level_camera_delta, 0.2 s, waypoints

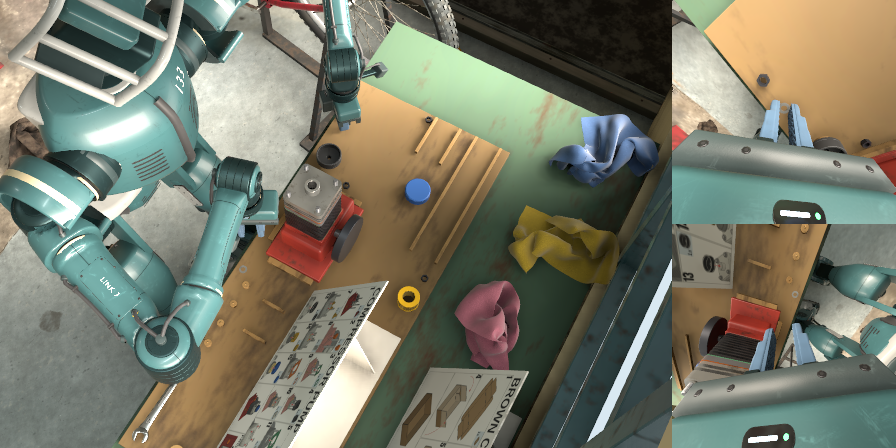R -165 1516 660, 0 100 0, -100 0 0, 25. L 2 1669 976, 0 100 0, 26 0 -97, 14. Base. Camera 1696, -1 91 40, 100 1 0

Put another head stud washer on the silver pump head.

R478558492500500501500 L501504499499500500487 B500500500
